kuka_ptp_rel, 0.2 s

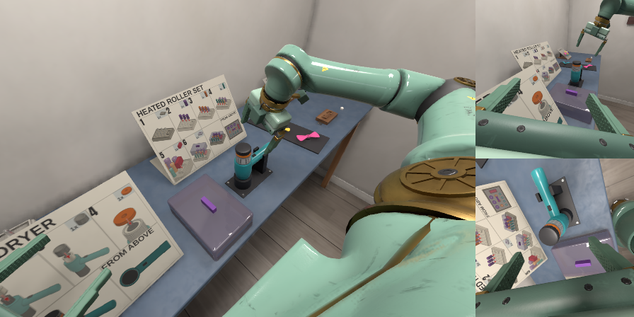R joints 54 81 -48 123 -133 97 105, 414 -380 270, 32 3 -95, -94 7 -32, 108. L joints -8 28 -8 142 83 -55 149, 349 83 291, 51 -85 -13, -85 -47 -23, 110. Torso joints 437. Base. Camera 98 -52 626, 54 -45 -71, -64 -77 0

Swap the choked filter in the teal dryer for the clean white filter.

R: PTP_REL {A1 -2.38, A2 5.86, A3 0.55, A4 4.93, A5 2.48, A6 -9.03, A7 -1.88}
L: PTP_REL {A1 0.09, A2 -0.05, A3 -0.08, A4 -0.03, A5 -0.10, A6 -0.06, A7 0.09}
